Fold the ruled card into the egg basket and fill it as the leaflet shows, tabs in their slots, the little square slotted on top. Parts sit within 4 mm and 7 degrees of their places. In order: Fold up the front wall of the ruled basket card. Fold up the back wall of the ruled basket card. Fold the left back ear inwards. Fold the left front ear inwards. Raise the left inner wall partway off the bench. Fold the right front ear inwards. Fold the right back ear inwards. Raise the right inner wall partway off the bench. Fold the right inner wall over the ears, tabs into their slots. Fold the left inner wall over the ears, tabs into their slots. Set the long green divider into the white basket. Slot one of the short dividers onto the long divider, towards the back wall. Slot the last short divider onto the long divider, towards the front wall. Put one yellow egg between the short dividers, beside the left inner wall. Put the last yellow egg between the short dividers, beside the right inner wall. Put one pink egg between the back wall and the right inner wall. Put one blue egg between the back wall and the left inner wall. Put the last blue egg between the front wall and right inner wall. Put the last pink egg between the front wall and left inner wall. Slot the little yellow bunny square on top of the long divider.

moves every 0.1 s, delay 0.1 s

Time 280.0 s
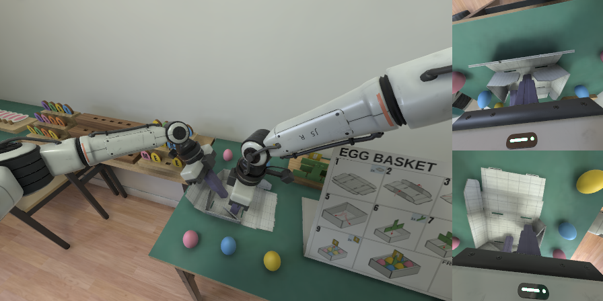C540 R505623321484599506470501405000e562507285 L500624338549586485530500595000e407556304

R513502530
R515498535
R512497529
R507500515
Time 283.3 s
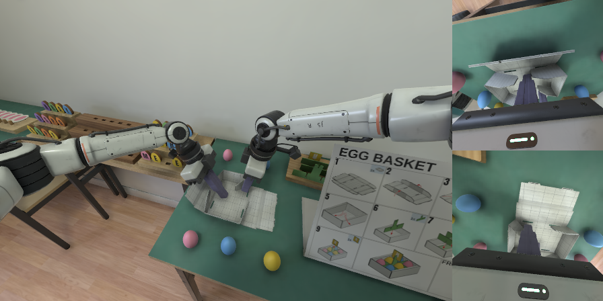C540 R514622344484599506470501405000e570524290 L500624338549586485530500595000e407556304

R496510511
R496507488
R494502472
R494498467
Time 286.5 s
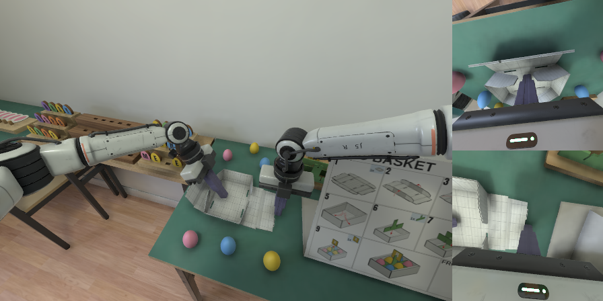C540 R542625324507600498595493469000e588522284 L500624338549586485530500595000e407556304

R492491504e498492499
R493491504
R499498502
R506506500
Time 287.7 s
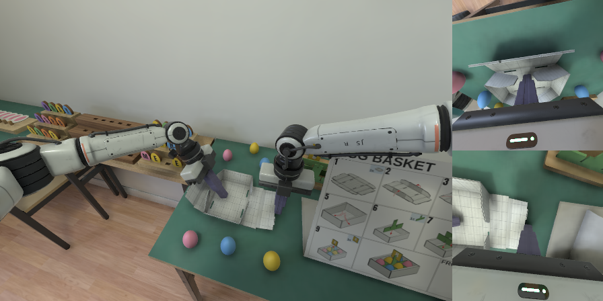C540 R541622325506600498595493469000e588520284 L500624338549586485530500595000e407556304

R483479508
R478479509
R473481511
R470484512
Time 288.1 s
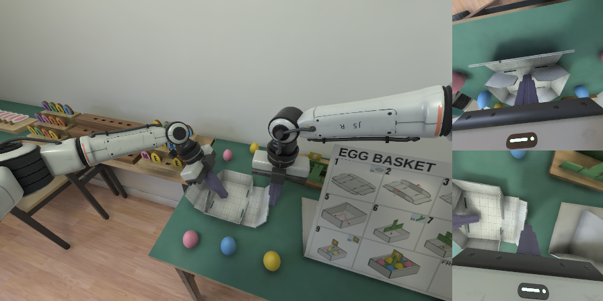C540 R533612327506600498595494469000e583517285 L500624338549586485530500595000e407556304

R467487513
R471491512
R497500503
R524508494
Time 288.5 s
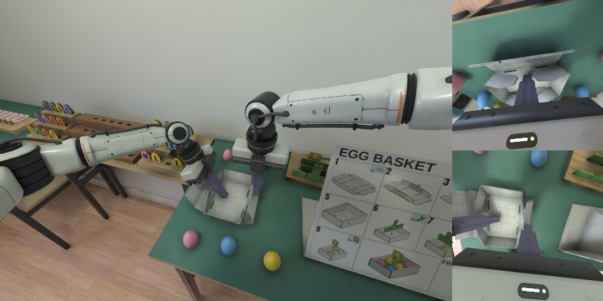C540 R525608330506600499595494469000e576516287 L500624338550585485530500595000e408556304

R533512491e528497491
R528513493e522498492 L499519500
R524513495 L499507500
R523516495 L499494500500500503540
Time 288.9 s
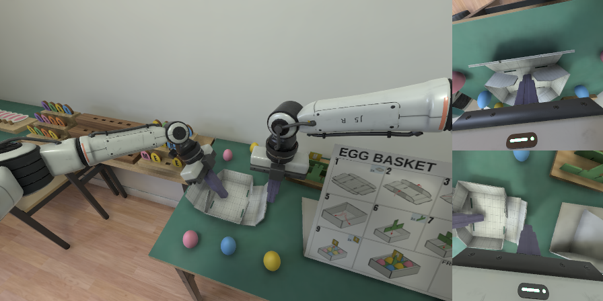C540 R537613326505600499595495469000e587515283 L500624337549586485530500595000e407556303

R519525495501500504500 L498486500501500506540
R513532495502500507500 L498481501503500509540e507481507
R508523497502500506500 L498484501504501511540e511478509
R503509499 L495485503504501511540
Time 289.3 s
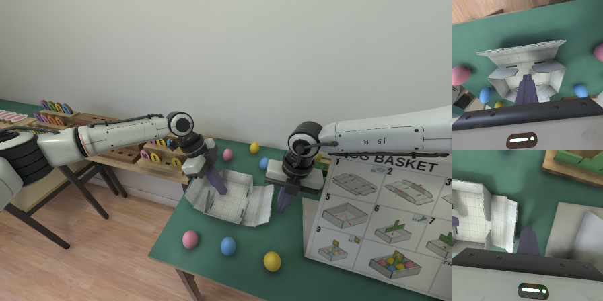C540 R543623323498600501595503469000e595521280 L499618337538592488530500595017e409549306

L489481504504500513540
L483478505505500514540
L481485506504500513540
L481495506503500510540
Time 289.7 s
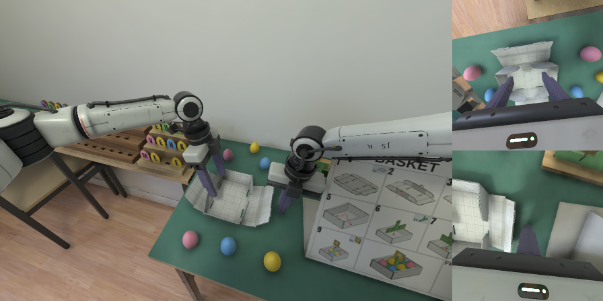C540 R543623323497600501595503469000e595521280 L492610339520598494530500595097e413541308

L488500504501500505523
L495501501500500502500
hold
hold
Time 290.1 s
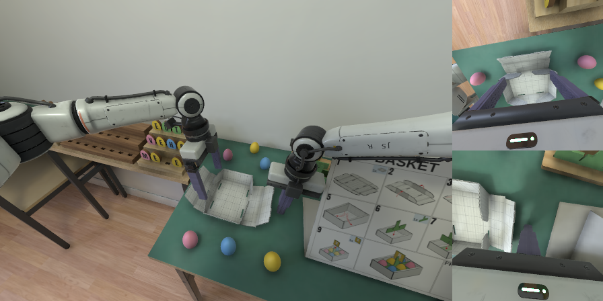C540 R543623323497600501595503469000e596521280 L489609340515599495530501595120e413540308

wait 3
R500500499 L501500498
hold
R500499499
hold
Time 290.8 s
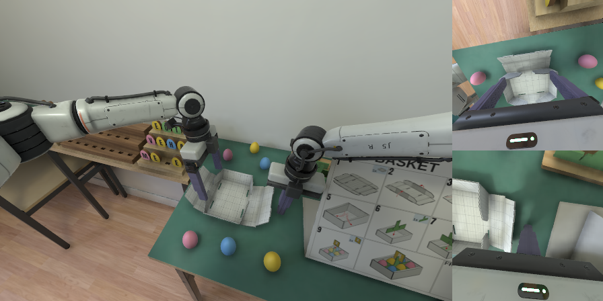C540 R543623323497600501595503469000e596520279 L489609340515599495530501595120e413540308

hold
L499509500
L498516500500501500482
L499515500
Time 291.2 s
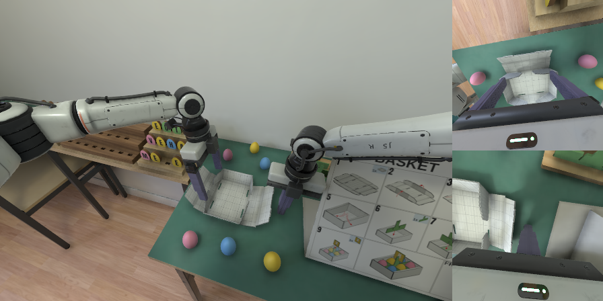C540 R543623323497600501595503469000e596520279 L489612340515599495530501595120e413541308

L501509500501500500464
L503509498
L505511497500500500460
L505509498500500500476
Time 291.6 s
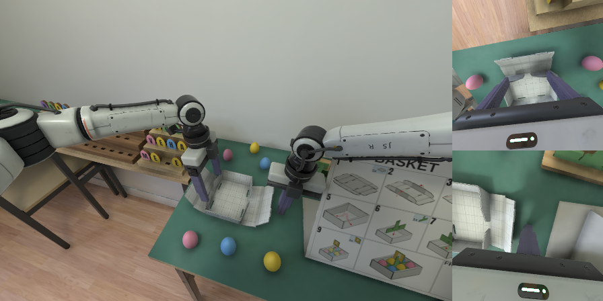C540 R543623323497600501595503469000e596520279 L490616340515599495531500595081e414543308

R498499501 L503507499
R490491503 L502508500
R482483506 L501508500
R478479508 L500508500
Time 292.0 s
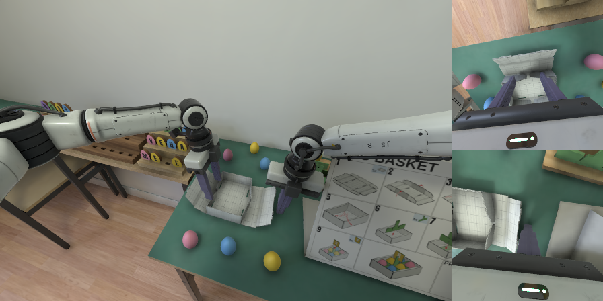C540 R540620324497600501595503469000e593519281 L491616340515599495531500595068e414543308

R477478509
R474481509500500500500
R472485510
R470489511 L500509500
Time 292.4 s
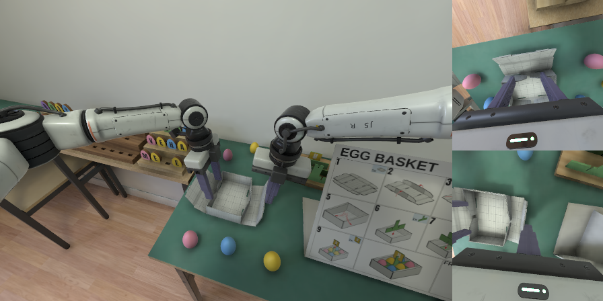C540 R530612327498600501595502469000e585516284 L491616340515599495531500595070e414543309

R469493511500500501524
R476499509502500505500
R484503506503500510540
R489508504503500510540
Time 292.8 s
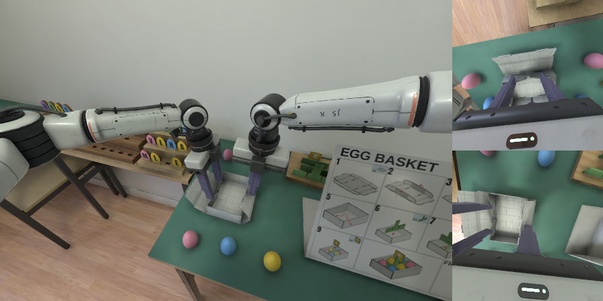C540 R519609331493600502595507469000e581518285 L492616340516599495531499595067e414544308

R491512504503500508540
R492514504501500504521
R493513503
R496514502499500497500
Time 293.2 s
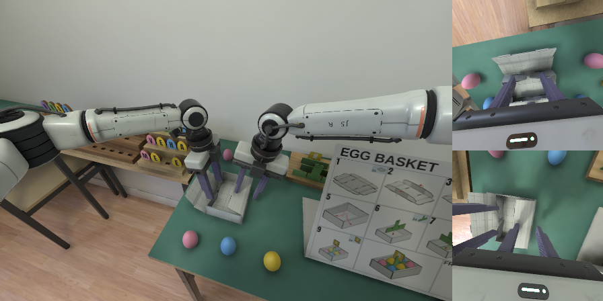C540 R515613332484599505594517470046e582522286 L491616340516599496531499595067e414544308

R500514501498500493500e480501506
R504515500497500491500
R506515499497500491500
R506515499497500492500
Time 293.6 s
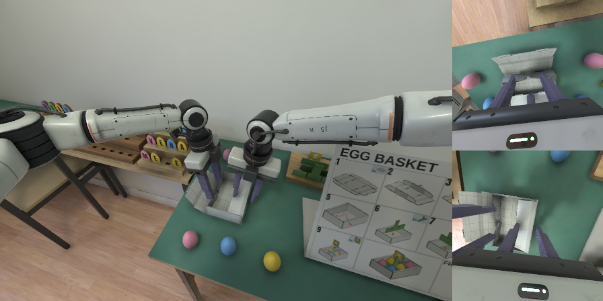C540 R515619332493600502595507469046e574523288 L492617340516599496531499595067e414544308

R505513499498500494500
R503510499
R503505499499500498500
hold
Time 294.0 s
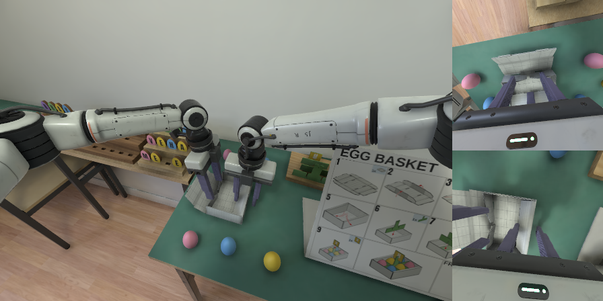C540 R516623331499600501595501469047e571525289 L492617340516599496531499595067e414544308

R502502500499500499460
R502502500499500499460
R502502500500500499460
R503502500500500499461
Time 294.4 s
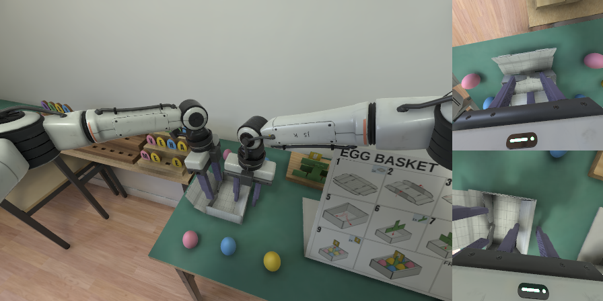C540 R516623331499600500595501469028e570525289 L492617340516599496531499595067e414544308

hold
hold
hold
hold
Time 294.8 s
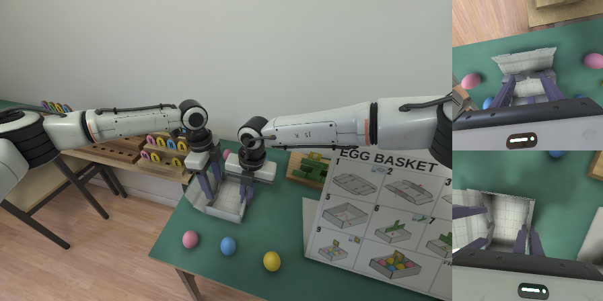C540 R517622331500600500595500469008e571525289 L491617340516599496531499595067e414544308

R501507501499500500497
R501511501
R501514501
R501516501
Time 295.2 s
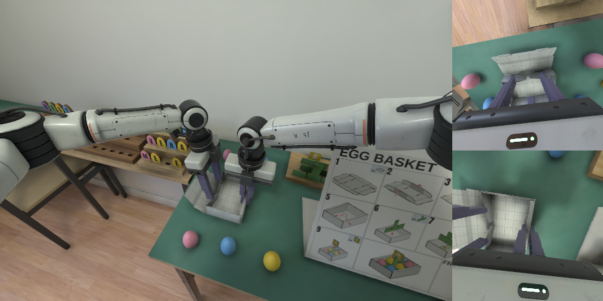C540 R517623332500600500595500469008e570525290 L491617340516599496531499595067e414544309

R501517501499500500508
hold
R501511500500500500508
hold
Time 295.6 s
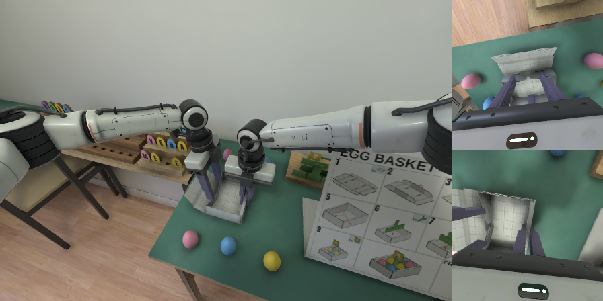C540 R517625332500600500595500469010e570526290 L492617340516599496531499595067e414544309

hold
hold
R500501501
hold
R500501501500500500500
hold
R500501501500500500510
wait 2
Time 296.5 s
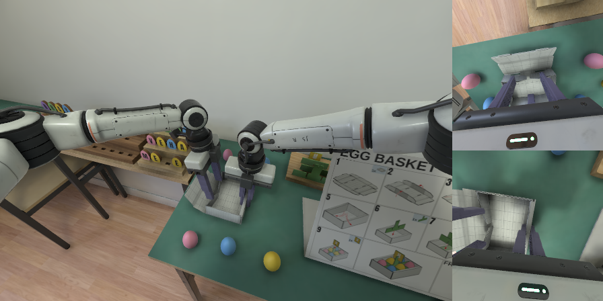C540 R517625331500600501595500469010e570526289 L491617340516599496531499595067e414544308

hold
hold
hold
R500497500499500500540 L498503500
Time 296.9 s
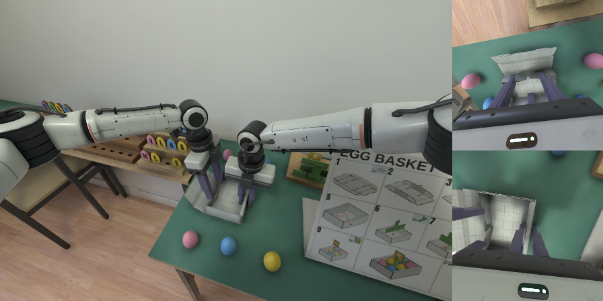C540 R517625332500600501595500469020e570526289 L491617340516599496531499595067e414544308

R501486500499500500540 L498492500500502501500
R504476499500500500539 L497481500501508501460
R509469496 L496473501504521501460
R515471494499500499500 L492474502505530501460
